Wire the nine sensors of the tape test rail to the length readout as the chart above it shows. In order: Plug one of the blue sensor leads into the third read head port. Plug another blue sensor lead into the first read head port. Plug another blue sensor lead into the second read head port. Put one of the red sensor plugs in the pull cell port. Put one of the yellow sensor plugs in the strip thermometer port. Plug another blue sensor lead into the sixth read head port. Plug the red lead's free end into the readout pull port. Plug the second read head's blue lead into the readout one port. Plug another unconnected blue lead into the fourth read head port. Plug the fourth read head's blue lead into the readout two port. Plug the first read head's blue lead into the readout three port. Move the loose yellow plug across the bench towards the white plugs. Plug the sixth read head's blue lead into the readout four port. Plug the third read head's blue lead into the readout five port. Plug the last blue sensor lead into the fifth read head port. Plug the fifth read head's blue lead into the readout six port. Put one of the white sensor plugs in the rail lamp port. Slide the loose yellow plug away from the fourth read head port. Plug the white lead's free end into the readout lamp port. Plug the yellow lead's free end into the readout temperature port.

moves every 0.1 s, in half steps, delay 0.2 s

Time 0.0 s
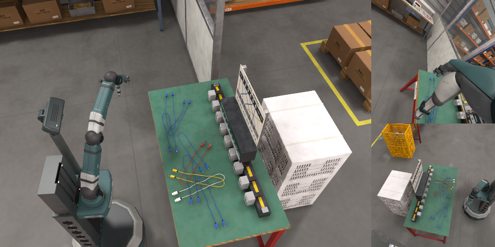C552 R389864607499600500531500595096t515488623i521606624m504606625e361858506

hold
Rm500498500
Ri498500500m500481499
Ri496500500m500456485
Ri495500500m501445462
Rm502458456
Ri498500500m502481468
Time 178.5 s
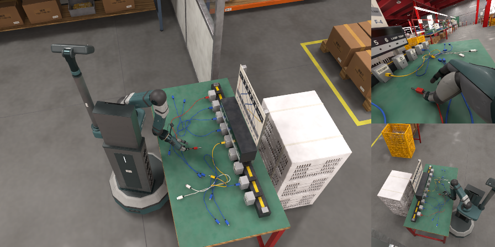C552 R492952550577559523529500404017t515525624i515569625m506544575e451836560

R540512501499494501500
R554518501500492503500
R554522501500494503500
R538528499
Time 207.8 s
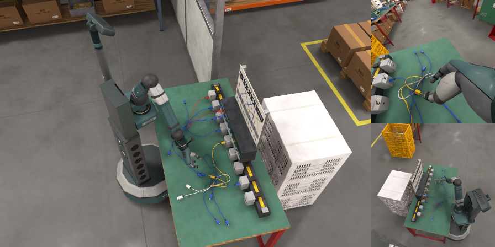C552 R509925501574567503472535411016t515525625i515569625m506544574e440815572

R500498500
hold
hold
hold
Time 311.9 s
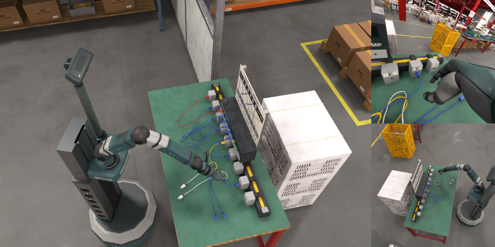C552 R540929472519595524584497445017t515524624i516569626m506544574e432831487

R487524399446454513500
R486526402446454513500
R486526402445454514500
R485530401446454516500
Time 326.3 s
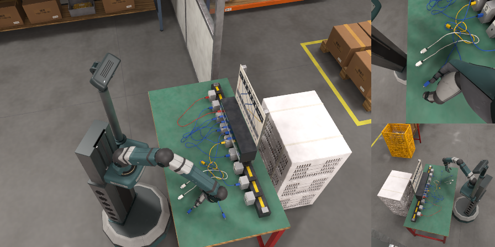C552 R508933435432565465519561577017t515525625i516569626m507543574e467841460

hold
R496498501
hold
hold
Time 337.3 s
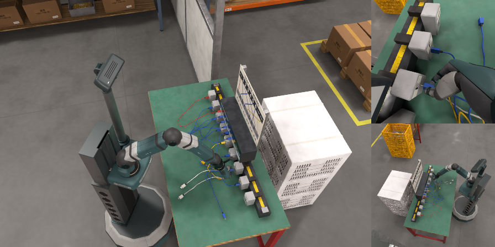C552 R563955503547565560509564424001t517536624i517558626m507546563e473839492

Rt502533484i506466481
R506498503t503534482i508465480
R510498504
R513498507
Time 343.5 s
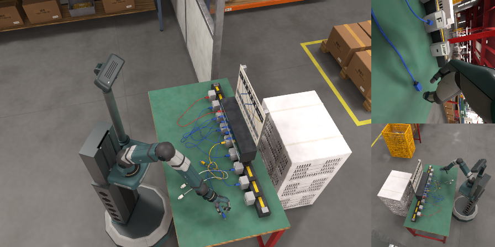C552 R546952431516583447596500528017t515525625i515569625m506544574e465833465

R500526500506504503500
R500534500504504502500
R500534500503502500500
R499530499
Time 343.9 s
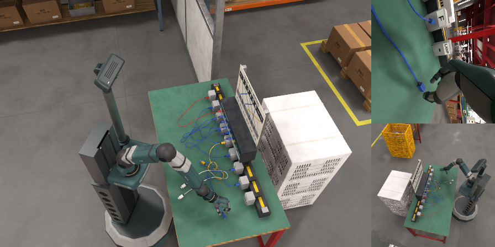C552 R546956431514585449597500526017t515525625i515569625m506544574e467836464

R500520500
R500512500
R500506500
R500504500
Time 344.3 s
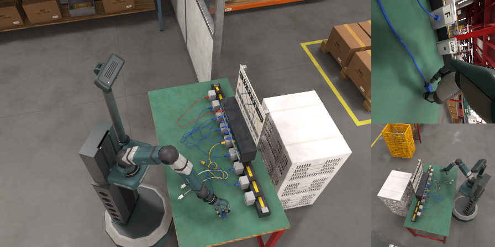C552 R546961431513585449597500525017t515525625i515569625m506544574e469839463

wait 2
R500502500t500506500i499496500
Ri500496500
Rt501506500i500495500
Rt501506500i501495500
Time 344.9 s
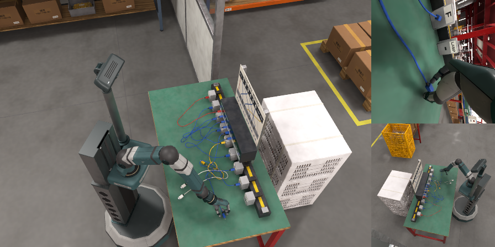C552 R546961431513585449597500525014t514527625i515567625m506544574e469839463

Rt501506500i501495500
Rt501506500i501494500
Rt500506500i500494500
Rt500506500i500493500
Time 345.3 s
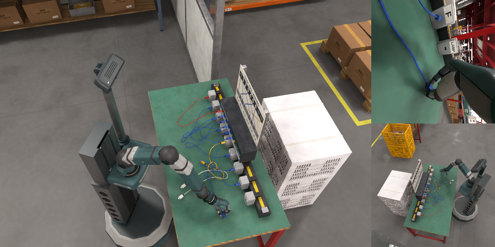C552 R546961431513585449597500525004t515534625i516562626m506544574e469839463

Rt501507497i501492497
Rt503519492i504480492m500500497
Rt504530485i506470484
Rt504532484i506468483m500500497
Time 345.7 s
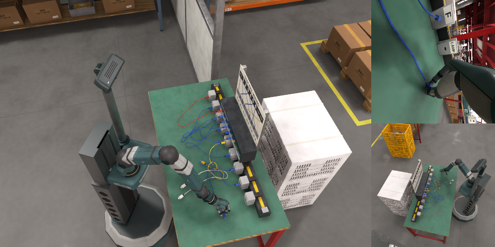C552 R546961431513585449597500525001t515536625i515560626m506544574e469839463

Rt504532485i506467483m500500497
Rm500500497
Ri506468483m500500497
Rt504532484m500500497
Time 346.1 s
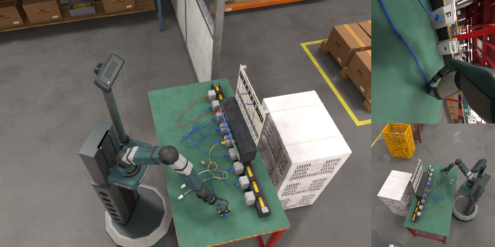C552 R546961431513585449597500525000t515537624i516559626m506544570e469839463

hold
R499490499m500500497
R499466499
R489446500506506500500t504529487i506470486m500500497
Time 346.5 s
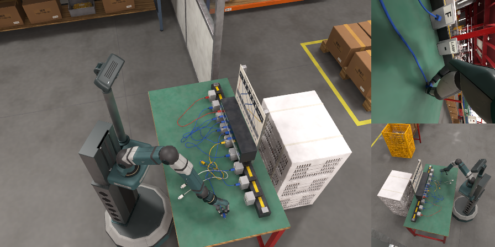C552 R546960431513585449597500525000t515537624i516559626m506544566e469839463

R467440501514514500500t503522491i504477490m500500497
R449452499520522503500t502514495i503484494
R442470497523526503500t502516494i503482493m500501498
R439486497524528502500t503520492i504479491
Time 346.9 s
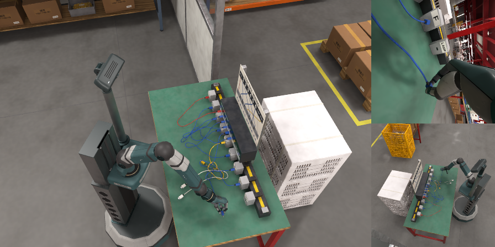C552 R538949431507590457599499514000t515537624i516560626m507544563e461829465

R438494499523528503500t502519493i503480492
R436496497523528503500t502515495i503484494
R438496496521530502500i502484494
R441496496521530502500
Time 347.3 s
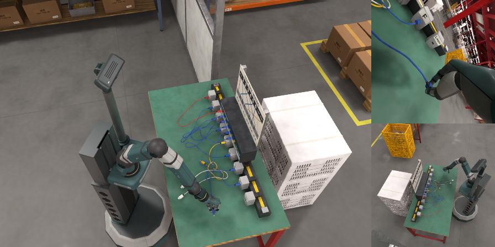C552 R527948432499595470600500496001t515536624i516560626m507545562e454823465

R439496497521530502500m500500501
R439498497520530503500
R439498497518530502500
R442500497518532502500t502517494i503483494
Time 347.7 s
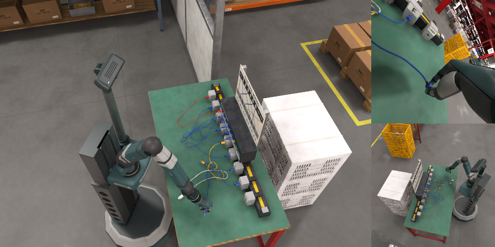C552 R512948432492599487596504472001t515536624i516560626m507545563e448819464

R441502496518532502500t502516494i503484494
R444510496517530503500i502484494
R448526498516528502500
R462538498511522500500
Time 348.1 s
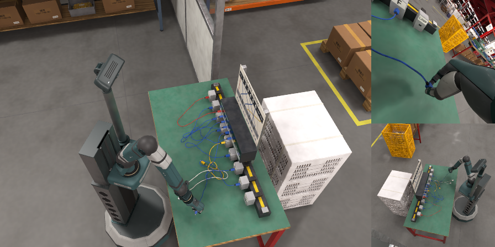C552 R502948432490599501588509454001t515537624i516560626m507545563e443816464

R480542497
R493538498501502501500
R499528499
R499516499
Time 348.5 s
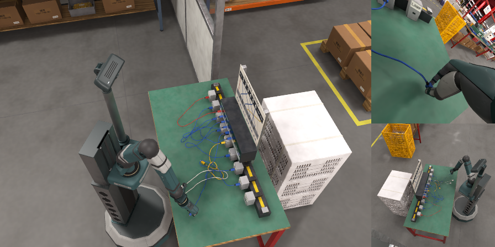C552 R496957432490599507583512446001t515536624i516560626m507545563e447820460

R499510499
R501506499
hold
hold
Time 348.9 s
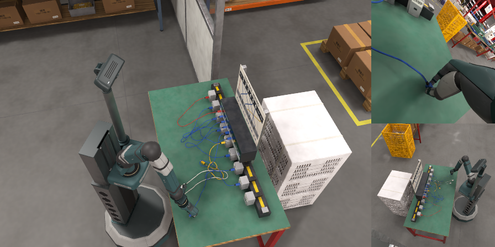C552 R496959432490599507583512446001t515536624i516560626m507545563e449821458

hold
Rt501508498i501492498
Rt500499500i500499500
Rt500498500i500502500
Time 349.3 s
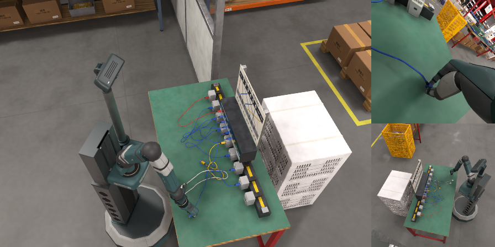C552 R496959432490599507583512446002t515536624i515560626m507545563e449822458

Rt500496500i500504500
Rt500490499i500510499m500500502
Rt500490500m500498506
Rt500493500i500505500m500499504
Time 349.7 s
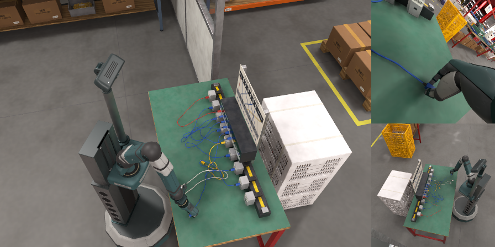C552 R496959432490599507583512446012t515529624i515567625m507545564e449822458

Rm500500506
Ri500499500m500500506
hold
hold
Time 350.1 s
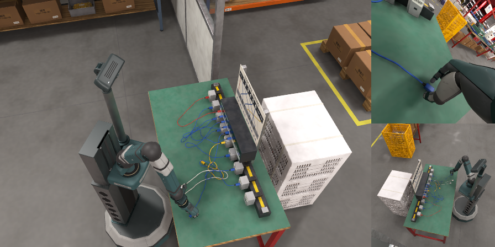C552 R496959432490599507583512446017t515524624i515570626m507544571e449822458

Rm500500502
R500490500
R500470500
R499452501
R499442501
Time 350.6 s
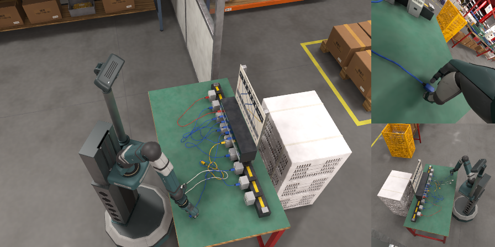C552 R497957432490599507583512446017t515524624i516569625m507543574e447820459

R500446500
R501460499
R500476500
R500488500
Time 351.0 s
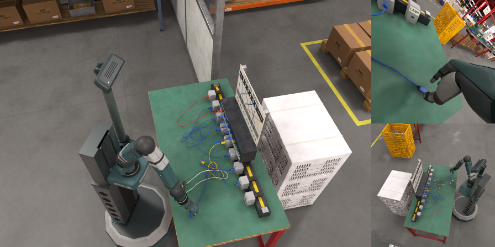C552 R496947432490599506583512446017t515524624i516569625m507544574e439814464

R500494500
hold
hold
hold
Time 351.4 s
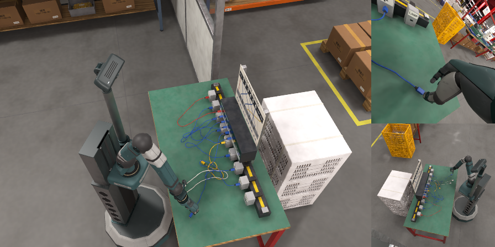C552 R496944432490599507583512446017t515524624i516569625m507544574e438813465

R495482518500488508500
R491462539500474517500
R485450562499458525500
R483452575499448531500
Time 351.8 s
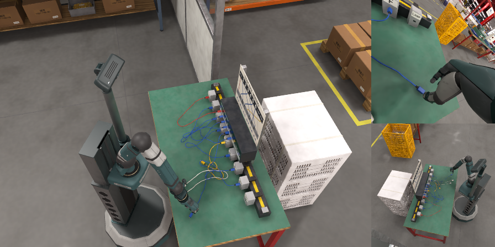C552 R495941436483598505587517454017t515524624i516569625m507544574e435811468

R481464582501442533500
R480478583501440533500
R480490583502438531500
R481498582502438531500
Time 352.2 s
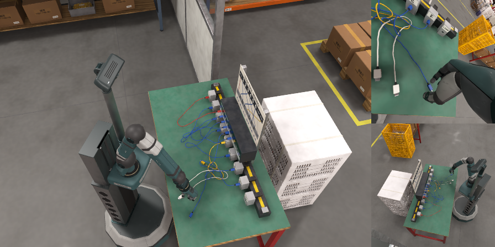C552 R490933450463593493593536490017t515524624i515569625m507544574e429807476

R481502582504438530500
R481502582505438528500
R479502579504438527500
R477502577505438526500
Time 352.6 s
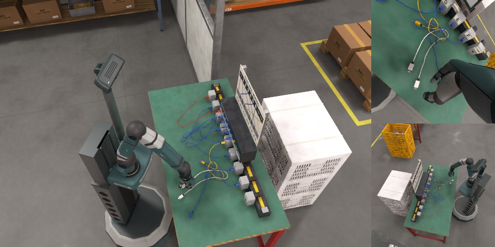C552 R484932468451583472575556535017t515524624i515569625m507544574e431807481

R477502575505438526500
R477502572505436526500
R477504569505436526500
R475504566505436526500
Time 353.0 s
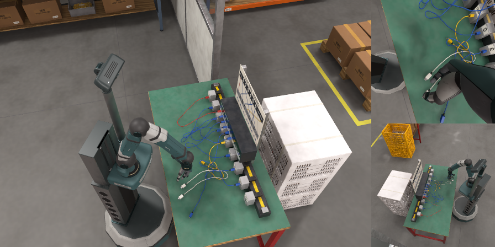C552 R479932483455575452541565564017t515524624i515569625m507544574e434808487

R475502563505438526500
R476502562505438526500
R476502559505438526500
R478502558505440526500
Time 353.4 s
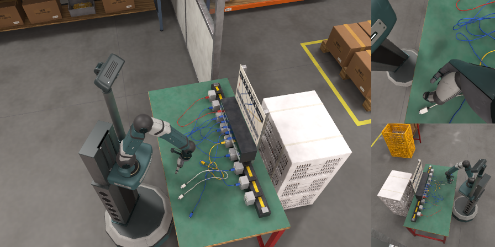C552 R474932497468570436496567575017t515524624i515569625m507544574e438810495

R479502550505446523500
R484502541505456520500
R488500525503470514500
R494500514503480509500
